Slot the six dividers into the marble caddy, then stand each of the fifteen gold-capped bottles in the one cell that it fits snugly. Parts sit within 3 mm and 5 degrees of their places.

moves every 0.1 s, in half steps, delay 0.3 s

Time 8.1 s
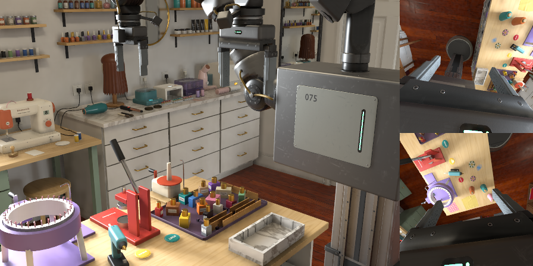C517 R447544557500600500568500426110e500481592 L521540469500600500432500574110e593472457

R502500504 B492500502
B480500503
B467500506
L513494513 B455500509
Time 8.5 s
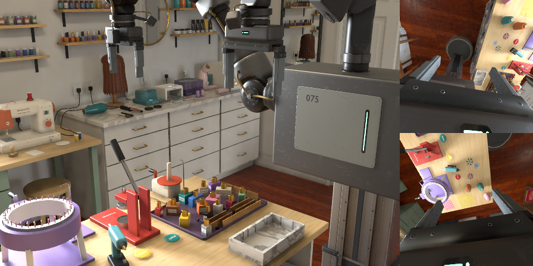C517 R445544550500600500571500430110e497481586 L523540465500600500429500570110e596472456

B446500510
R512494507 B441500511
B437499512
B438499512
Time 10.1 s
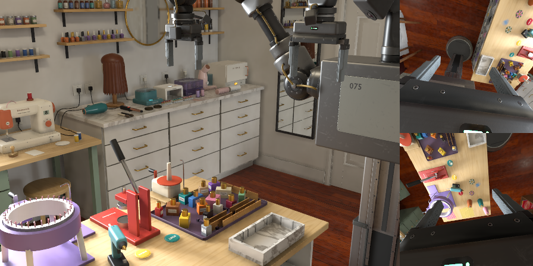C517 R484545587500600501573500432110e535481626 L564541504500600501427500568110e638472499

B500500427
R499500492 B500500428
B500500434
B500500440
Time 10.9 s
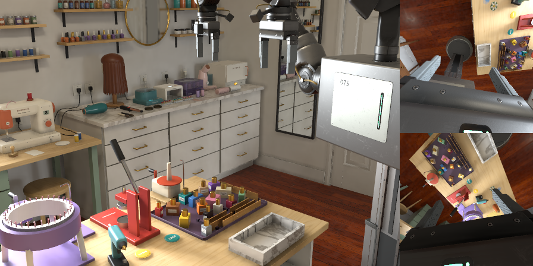C517 R505544646500600500542500409110e567481663 L548540540500600500458500591110e612472506

R496498489
hold
L501500498
hold
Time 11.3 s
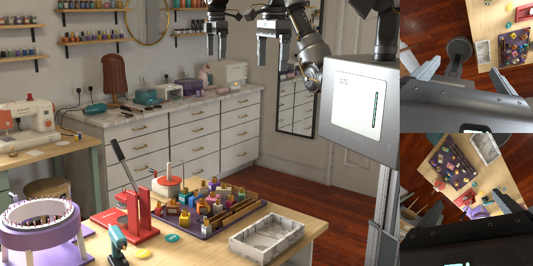C517 R512544657500600500535500406110e574481668 L547540548500600500465500594110e608472508

hold
hold
R500500497
hold
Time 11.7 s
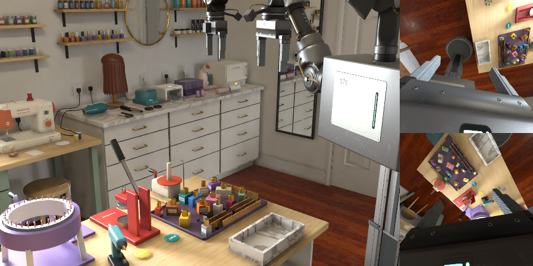C517 R512544656500600500535500406110e574481668 L546540546500600500465500594110e608472508

hold
L506500479500494500500
L514500457500488500500
L521498429500482500500
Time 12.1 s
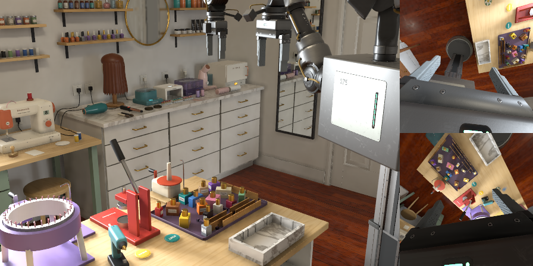C517 R512544656500600500535500406110e574481668 L546540546500600500465500594110e608472508

L527498409500476500500
L530500396500472500500
L530500393500472500500
L531498394500472500500
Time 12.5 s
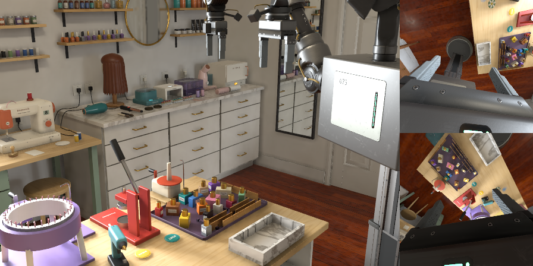C517 R512545657500600500535500406110e574481668 L548540539500600500458500591110e611471501

L530498399500472500500e534500429
L528500404498474499500e522508425
L524500409498476499500e514512429
L518500427498480499500e510512446
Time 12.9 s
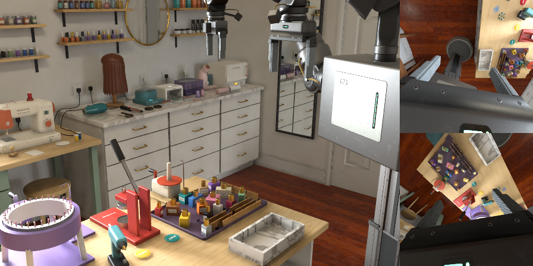C517 R512544656500600500535500406110e574481668 L554540517500600501441500581110e619469486

L513500449498486499500e504512463
L507500475
hold
hold
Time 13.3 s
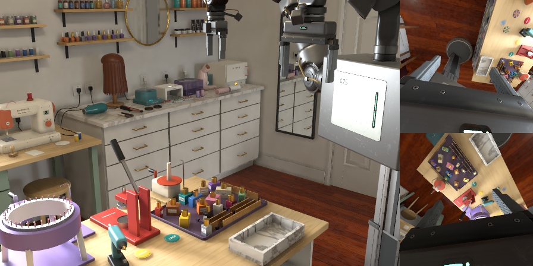C517 R512544656500600500535500406110e574481668 L560540499500600501428500570110e622471471

hold
hold
R501500498
R503502503500498500500
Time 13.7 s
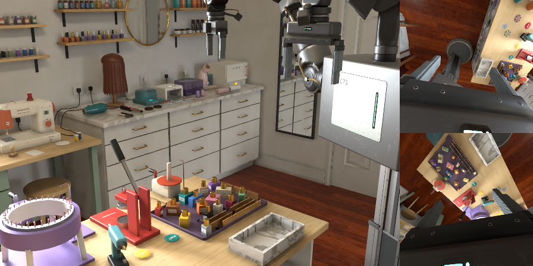C517 R512544656500600500535500406110e574481668 L560540496500600500426500568110e622472469

R506506512497496500500 L501500498
R510514526496494502500e517508524
R514524537493492502500e526512531
R518532545490488502500e531518541
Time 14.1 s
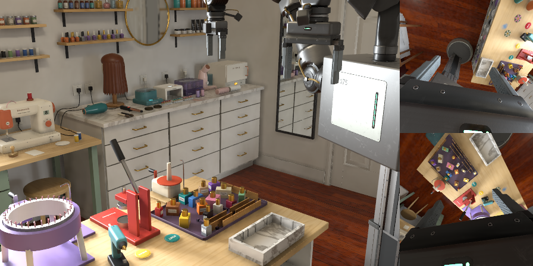C517 R512545656500600500535500406110e574481668 L560540496501600500426500568110e622472469

R522540546487486503500e535526549
R526550547486482504500e539532557
R528564545483480505500e541540561
R528578545482478506500e539552567
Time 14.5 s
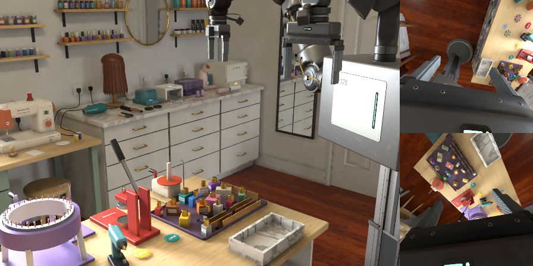C517 R514549663499600495541496409110e578484674 L560540496501600500426500568110e622472469

R523596542481480508500e535564572
R516612538482482509500e526576573
R509628530482484509500e515588571
R503638515484484510500e506596566
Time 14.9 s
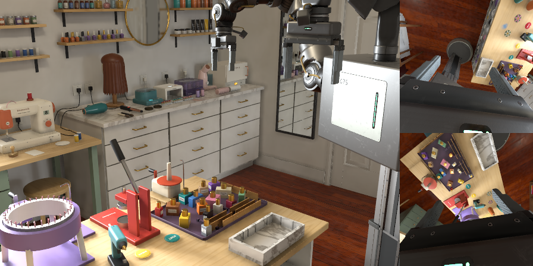C517 R520562672497599483553487416110e586492687 L561540496501600500426500568110e622472469

R500648497484484510500
R500650487488488508500
R503654487e483598540
R511656493503504500500e478594531
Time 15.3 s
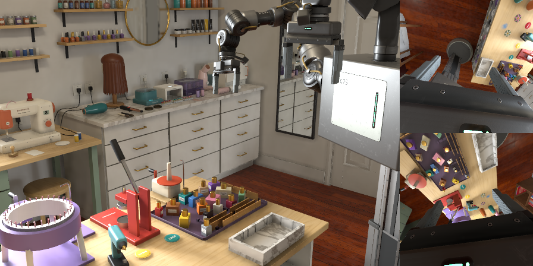C517 R522587679494595470564481426110e590510702 L561540496501600500426500568110e622472469

R518658497508508496500e471592523
R525652494512506494500e467584515
R529642490515504494500e461578507
R533632485518502494500e463576504
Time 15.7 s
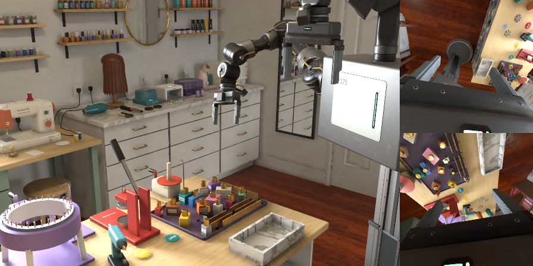C517 R523619676492593465568479430110e586530710 L560540496501600500426500568110e622472469

R535618482518498494500e458566497
R536608480517496495500e458558495
R537592483517494495500e458550489
R533580485518492497500e460546486
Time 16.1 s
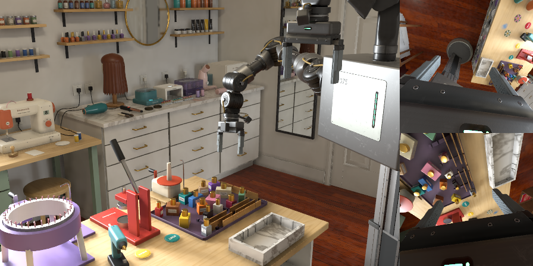C517 R528649674495596474565483426110e579547712 L560540496500600500426500568110e622472469

R530568488517492498500e463542486
R527558489516492500500
R523546493514492501500
R521534496513492500500
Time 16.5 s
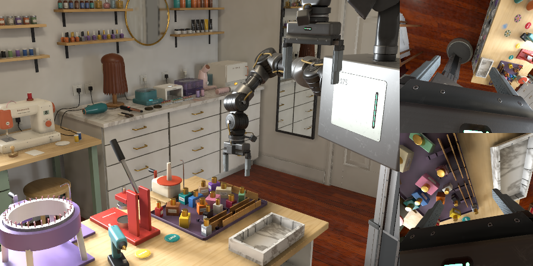C517 R535669671499599485568490427110e570558710 L560540496501600500426500568110e622472469

R514526498510494500500
R511520499508494499500e482514491
R507514501506496499500e485508493
Re488502496
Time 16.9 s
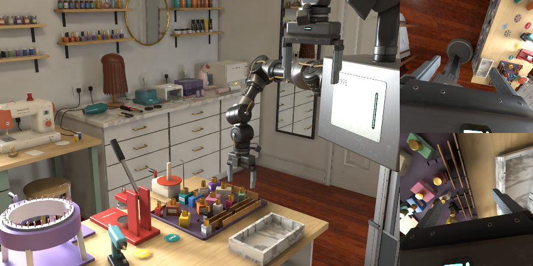C517 R540680669500600495572497431110e564565708 L560540496501600500426500568110e623472469

R500502500502500501500
hold
hold
hold
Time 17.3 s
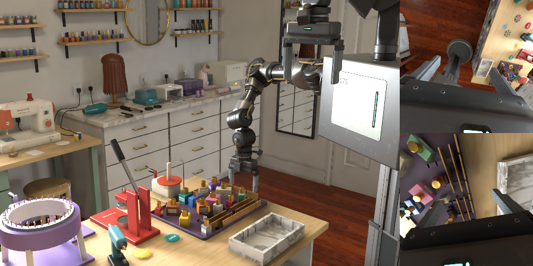C517 R541683669500600500574499433110e561567706 L560540496501600500426500568110e622472469

R500514500500500500460
R501532498500500500460
R503546500500500500460
R503552500500500500460
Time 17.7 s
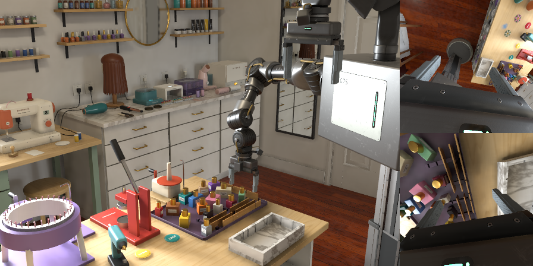C517 R541683669500600500574500433110e561567706 L561540496501600500426500568110e622472469

R502546501500498500460e472526480
R500534500500500500460e478518485
R498516499500500500460
R503506500500500500460
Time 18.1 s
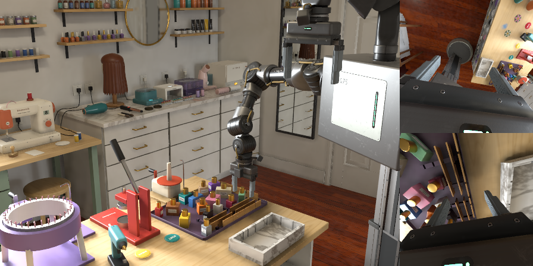C517 R542691669500600500574500433071e557571704 L560540496501600500426500568110e622472469

R501500498500500500473
R500500500500500500500
hold
R500500500
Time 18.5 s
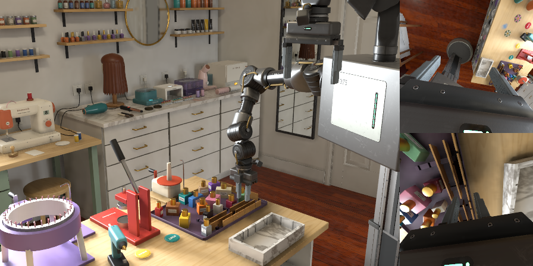C517 R542696669500600500574500433026e555574702 L560540496501600500426500568110e622472469

hold
hold
R500522500
R500546500
R500564500
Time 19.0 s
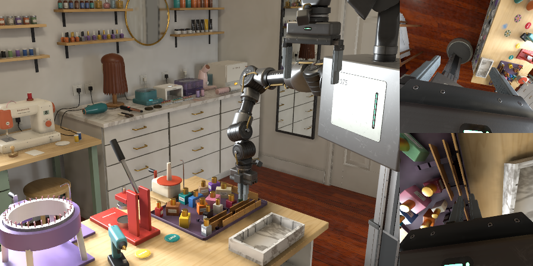C517 R542696669500600500574500433013e554574702 L560540496501600500426501568110e622472469

R498566499
R498556499
R500538500
R501522498
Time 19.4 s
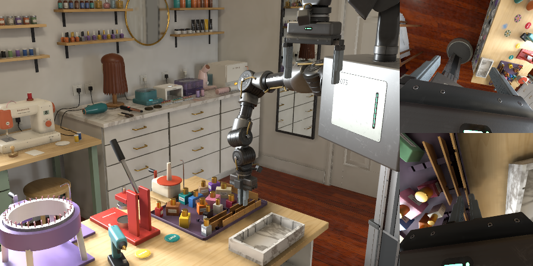C517 R542704669500600500574500433013e551579698 L561540496500600500426500568110e622472469

R503510500
R500504500
hold
hold
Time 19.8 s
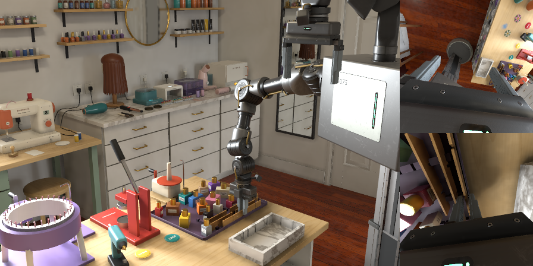C517 R542713669500600500574500433013e549586694 L560540496501600500426500568110e622472469

R500500500500500500487
hold
hold
hold
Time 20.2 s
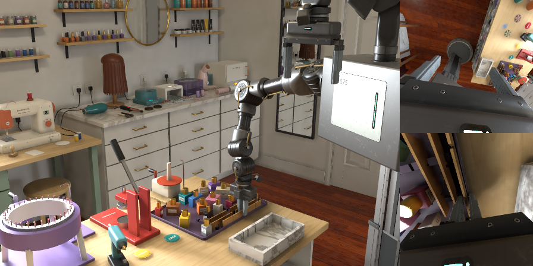C517 R542714669500600500574500433013e549586694 L560540496501600500426500568110e622472469

R500496500
R500478500
R501456498
R501434496
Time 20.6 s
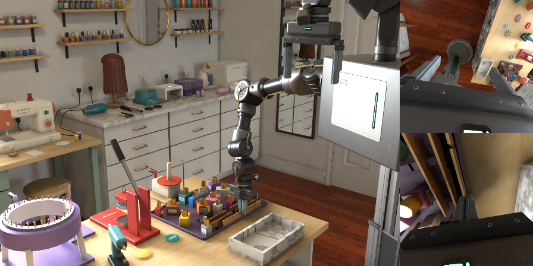C517 R542714669500600500574500433003e549586694 L560540496501600500426500568110e622472469

R502422494
R506422479
R512434463
R519446438
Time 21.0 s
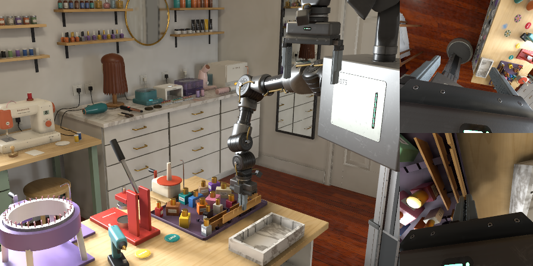C517 R542706669500600500574500433003e551581698 L560540496501600500426501568110e622472469

R524456419e476500486
R528466404e455514469
R532472400500502500500
R533482398
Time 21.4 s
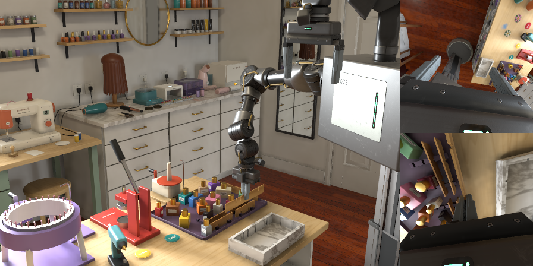C517 R544691662500600500574500433003e554574701 L561540496501600500426501568110e622472469

R531488397
R531500404
R528512414
R521528435e453548421
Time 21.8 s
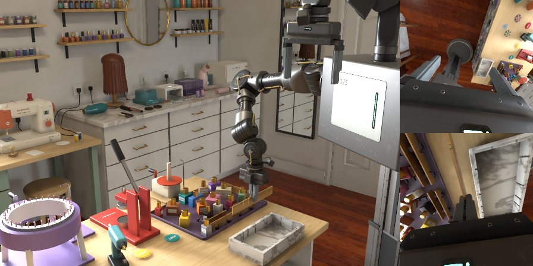C517 R550686642500600500573500432003e544579693 L560540496501600500426501568110e622472469

R515538456
R508542478
R503538493
R500524500
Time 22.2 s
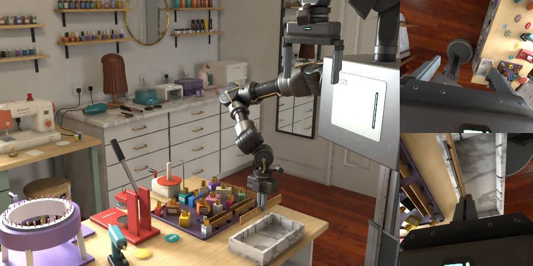C517 R556688624500600500573500432003e531590676 L560540496501600500426501568110e622472469

hold
hold
hold
hold
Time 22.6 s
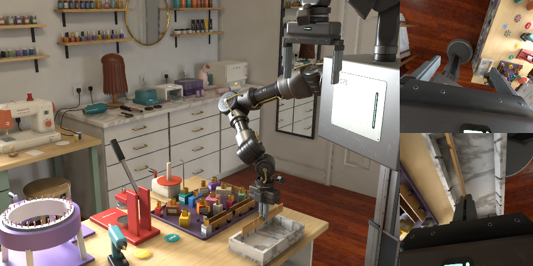C517 R557695622500600500573500432003e531595672 L560540496501600500426500568110e622472469

hold
R500516500499500502500
R498530499497500503500
R500526497
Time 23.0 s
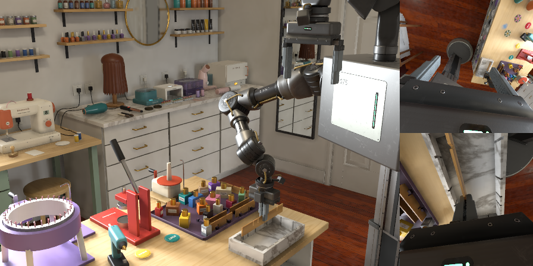C517 R556695622500600500573500432003e531595672 L560540496501600500426500568110e622472469

R498514499
R500506500499498502500
R500506500
hold
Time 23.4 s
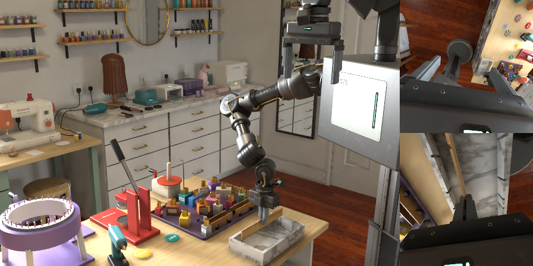C517 R556699621499600499573500432003e533598673 L560540496501600500426500568110e622472469

R503504500500504500500
R503504503
R502506504
hold
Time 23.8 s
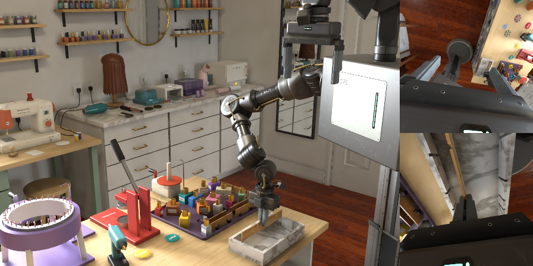C517 R556701621498600498574500433003e533598673 L560540496501600500426500568110e622472469

R502504501501500498500
R503504500501498498500
R504504498501496498500
R503504500501498498500
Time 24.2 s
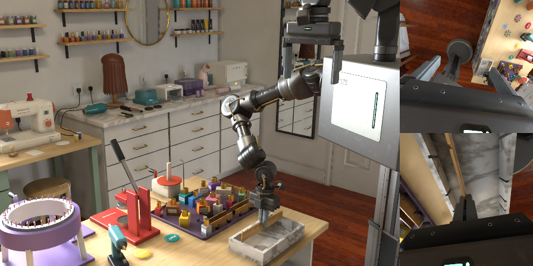C517 R556702622498600498573500432003e534599673 L560540496501600500426500568110e622472469

R500504500
hold
hold
hold
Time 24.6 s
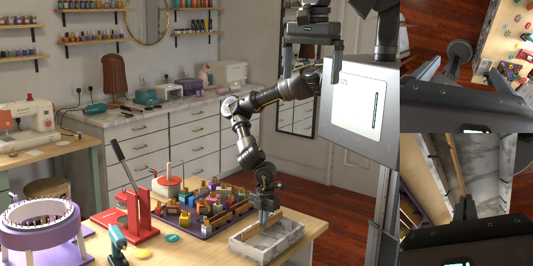C517 R557702622499600500574500432003e533599672 L560540496501600500426500568110e622472469

R500508500500502500500
R500518500
R500526497501500498500
R500528497
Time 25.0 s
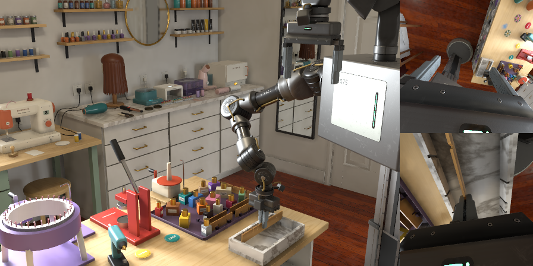C517 R556703622500600500574500432003e533599672 L560540496501600500426500568110e622472469

R500526500500500500500
R500520500e501508493
R500512500
hold
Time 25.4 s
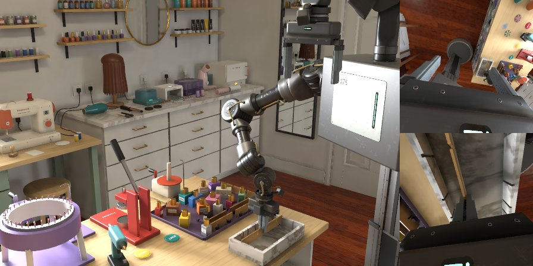C517 R556708621500600500573500432003e534602671 L560540496501600500426500568110e622472469

hold
R500500500500500500510
hold
hold
hold
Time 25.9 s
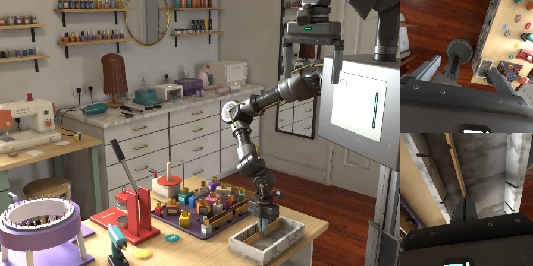C517 R556710621500600500573500432003e534603670 L560540496501600500426500568110e622472469

R500496500
R500478500
R500454500
R499434504500494500500
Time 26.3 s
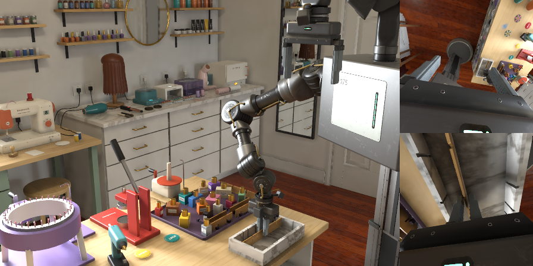C517 R556710621500600500573500432013e534603670 L560540496501600500426500568110e622472469

R498424512500486500500
R495428532500476500500
R493442551501470498500
R491460572501464498500
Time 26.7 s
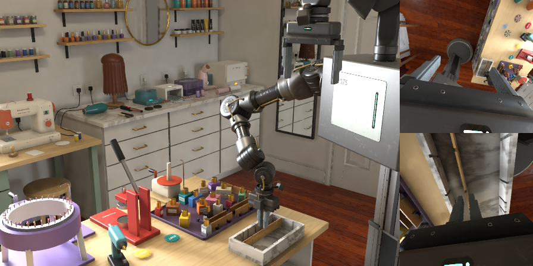C517 R556700622500600500575500434013e533599672 L560540496501600500426500568110e622472469

R488472585500462500505
R485484596500462500500
R483490601500462500500
R483498607500460500500
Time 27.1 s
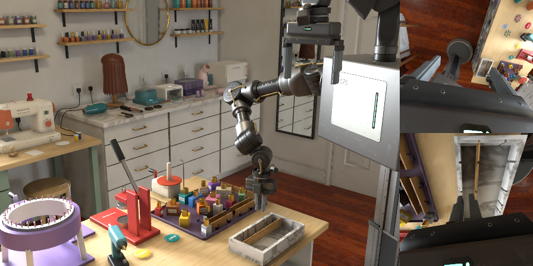C517 R554689633501600500588500453013e536588683 L560540496501600500426500568110e622472469

R482502609499460502500
R482506611500462500500
R481508613502462501500
R482510611500462500500
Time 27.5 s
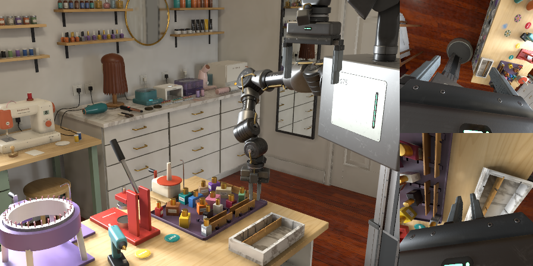C517 R551688654501600500598499478018e551576699 L561540496501600500426500568110e622472469

R483512610500462500500
R481512610499464502500
R482514611500462500500
R482514611502462501500
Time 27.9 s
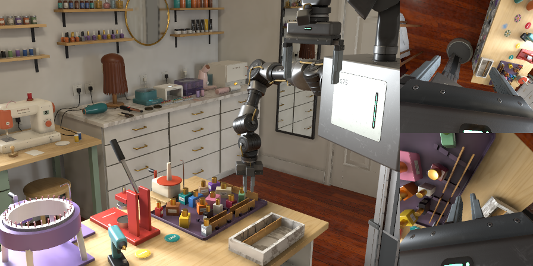C517 R547690677501600500600499505018e562568707 L560540496501600500426500568110e622472469

R483514607502462501500
R483512607500462500500
R484512603500462500500
R484510597502460501500
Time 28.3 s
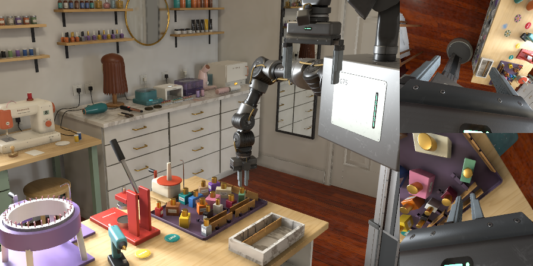C517 R544693700500600500595500531018e566565709 L560540496500600500426500568110e622472469

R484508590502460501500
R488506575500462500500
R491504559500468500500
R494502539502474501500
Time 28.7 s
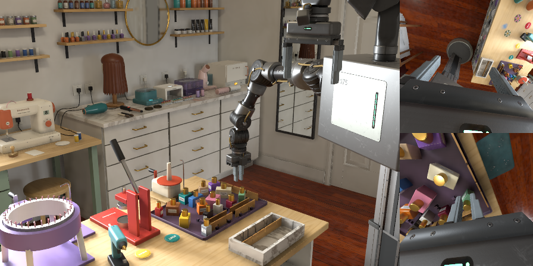C517 R540695721500600500583500556018e565568708 L560540496500600500426500568110e622472469

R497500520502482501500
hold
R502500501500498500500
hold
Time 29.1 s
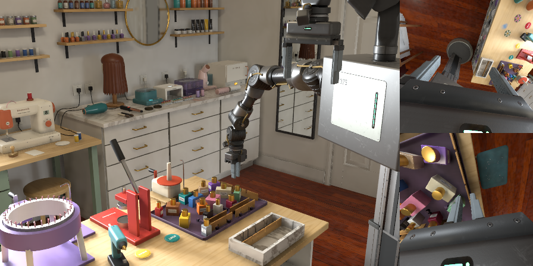C517 R539696732500600500569500573018e563572706 L560540496501600500426500568110e622472469

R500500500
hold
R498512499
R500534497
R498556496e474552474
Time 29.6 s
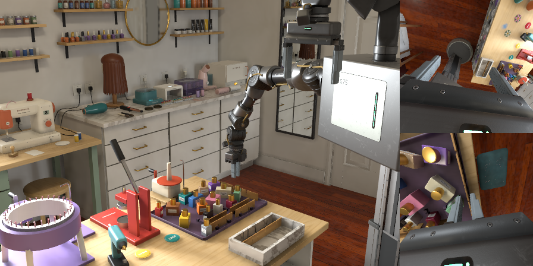C517 R539696732500600500567500574018e563572706 L560540496501600500426500568110e622472469

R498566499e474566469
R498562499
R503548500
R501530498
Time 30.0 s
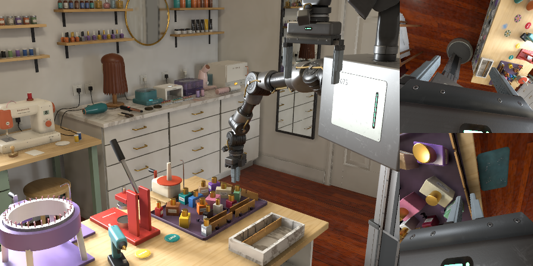C517 R538704732500600500567500574018e560578704 L561540496500600500426500568110e622472469

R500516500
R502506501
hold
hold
